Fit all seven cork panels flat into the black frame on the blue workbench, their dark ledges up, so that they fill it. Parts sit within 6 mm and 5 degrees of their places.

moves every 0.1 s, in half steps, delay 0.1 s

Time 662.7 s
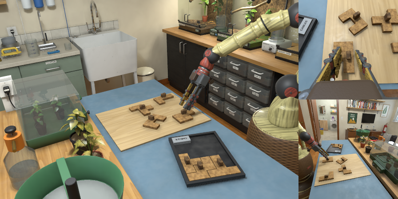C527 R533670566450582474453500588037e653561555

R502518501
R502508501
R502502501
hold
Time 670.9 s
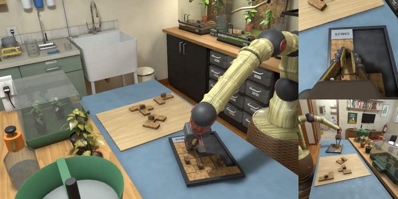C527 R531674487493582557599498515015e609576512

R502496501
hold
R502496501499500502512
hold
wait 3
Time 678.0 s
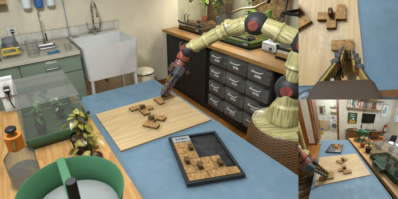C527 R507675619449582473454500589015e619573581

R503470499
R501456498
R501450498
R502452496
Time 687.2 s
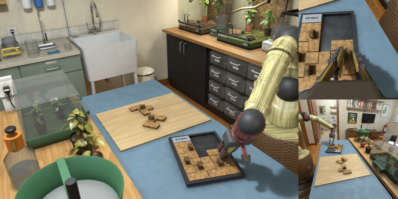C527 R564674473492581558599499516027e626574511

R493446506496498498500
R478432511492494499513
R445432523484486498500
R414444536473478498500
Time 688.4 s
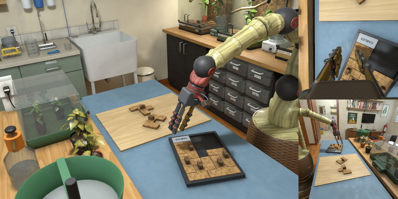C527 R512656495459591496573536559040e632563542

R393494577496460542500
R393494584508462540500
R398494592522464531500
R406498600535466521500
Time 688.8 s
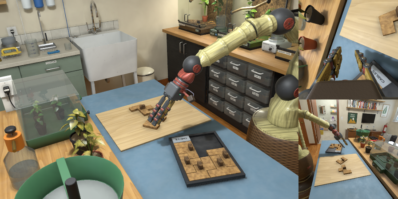C527 R491655511440579485543548576040e628565546

R416498606544468514500
R425498610547468511500
R440496616547464506500
R452498623542460502500
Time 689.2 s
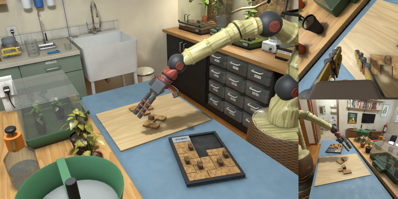C527 R475655533438578493520524595040e617567549

R468498627535458499500
R483498627525456497500
R501500626519452497500
R515504629512448496500
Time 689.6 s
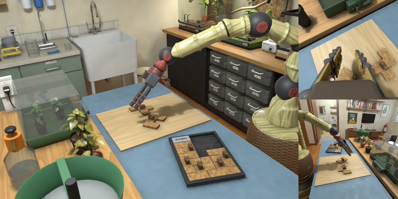C527 R470655558442580489489506599040e611568557

R526512623509452499500
R531518610506458502500
R533526584505466504500
R528528563504474506500
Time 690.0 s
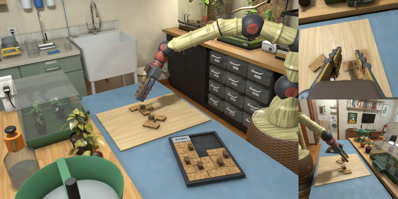C527 R476660582447580474458502591040e609573568

R523534539505484504500
R513530522503492503500
R505518509
hold
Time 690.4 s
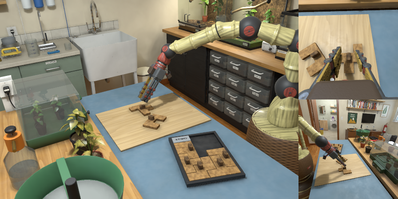C527 R478665586447580471453500588040e609576571

R503498499
hold
Re498534499
hold
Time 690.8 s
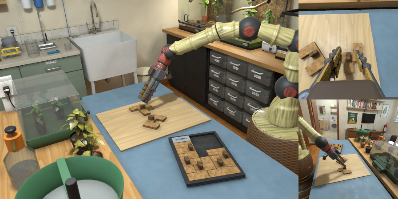C527 R478665586446580472453499588040e609576571

hold
R502510496501500498488
R500522496499502497500
R500534496
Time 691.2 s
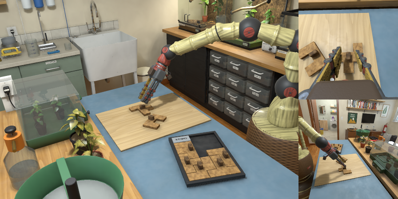C527 R478668585447580472453500588040e608577571

R500534500
R502528501
R503520499
R503510499
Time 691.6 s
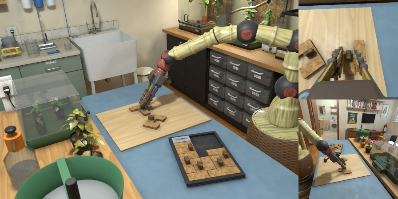C527 R478675585447580472453501589028e607580571

hold
hold
R502496501500500500479
Re503526497
Re503526497
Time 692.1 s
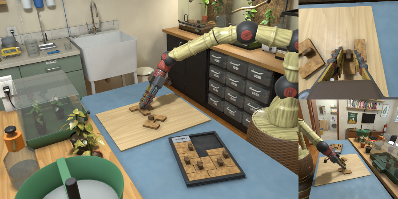C527 R478675585447580472454501589028e607581571

hold
R503496499
hold
hold
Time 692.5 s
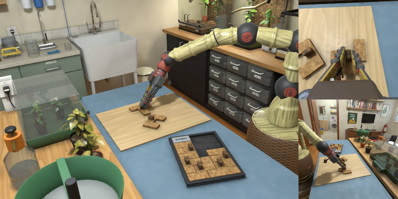C527 R478675585447580472454501589015e607582571

hold
hold
hold
R503496499
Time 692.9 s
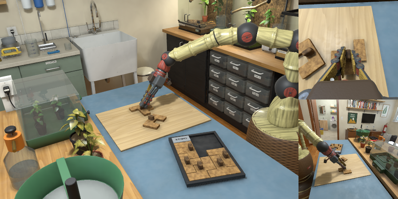C527 R478675585447580472454501589015e607582571

R503486499
R503472499
R502456501
R502448501e502490496
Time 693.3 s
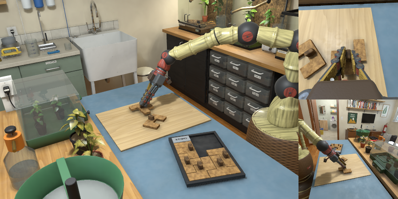C527 R478671585447580472454501589015e608580571

R502452501e502492496
R503462499e499494497
Re496496498
R502488501
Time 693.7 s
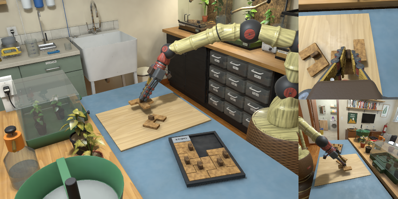C527 R478663585447580472454500589015e610578570

hold
hold
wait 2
R501496498
R502496496
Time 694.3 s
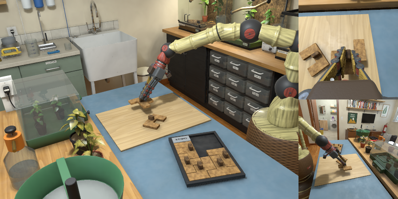C527 R478663585447580472454501589015e610578570

hold
hold
hold
R507486492500498500500
R516476481502492501500
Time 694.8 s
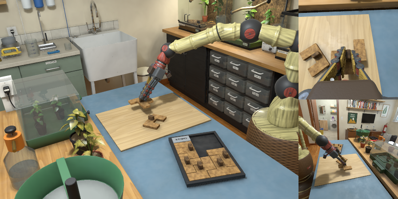C527 R478663585448580472453501588015e610578570

R531472461502486501500
R547478443500478500500
R561482423500470500500
R574486409500462500500
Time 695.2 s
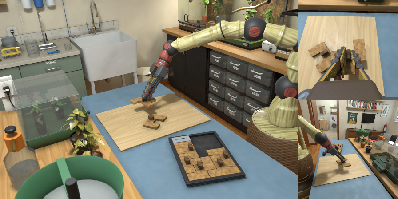C527 R484659576450580467444500583015e617575566

R580490399500460500500
R583496396499458497500
R584498394499456497500
R584498394499456497500
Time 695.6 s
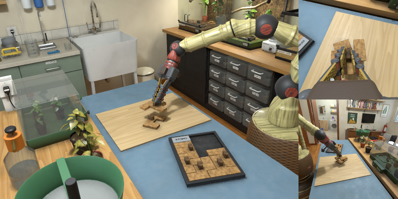C527 R502658554463580454421499562015e626572561

R586498395500456500500
R586498395500456500500
R586498395498456499500
R585498396499458497500
